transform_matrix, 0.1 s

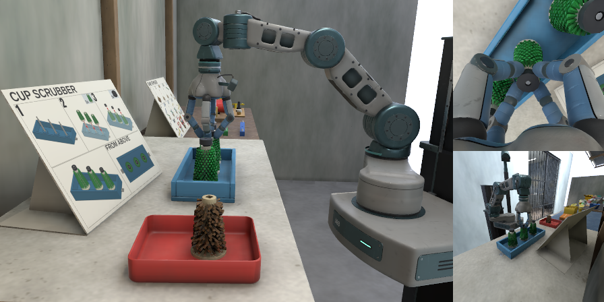R 415 -301 133, 0 0 -100, 94 -35 0, 23, tips 0 -22 156, 21 0 156, 0 21 156, -22 0 157. Base. Camera 640 713 329, -26 -94 -23, -97 26 2
matrix: 0.350 0.937 -0.003 0.415 0.937 -0.350 0.000 -0.301 -0.001 -0.003 -1.000 0.133; gripper: 0.023; thumb: 0.000 -0.022 0.156; index: 0.021 0.000 0.156; middle: 0.000 0.021 0.156; ring: -0.022 0.000 0.157
base: 0.000 0.000 0.000

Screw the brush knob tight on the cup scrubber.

matrix: 0.740 0.672 0.001 0.414 0.672 -0.740 0.000 -0.301 0.001 0.001 -1.000 0.134; gripper: 0.009; thumb: 0.000 -0.002 0.146; index: -0.007 0.000 0.139; middle: 0.000 -0.008 0.138; ring: 0.009 0.000 0.138
